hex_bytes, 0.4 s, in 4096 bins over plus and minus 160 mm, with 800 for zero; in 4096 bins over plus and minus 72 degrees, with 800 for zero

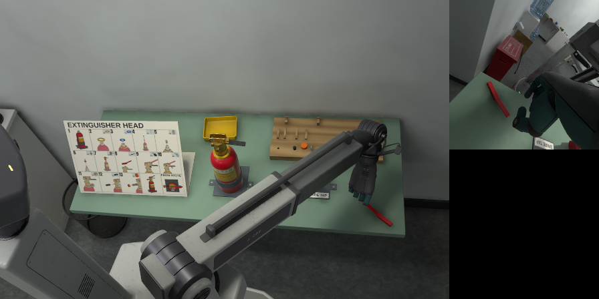R 237 1461 734, 1 100 1, -29 2 -96, 7, tips 18 29 104, 18 66 105, 6 36 87, -9 31 78, -18 32 70. Base. Camera 1557, -13 83 54, 99 15 0

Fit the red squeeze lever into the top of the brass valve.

9F98DFA9F82B81AA8EEBF800800800800800800800800800800800800800800800800800800
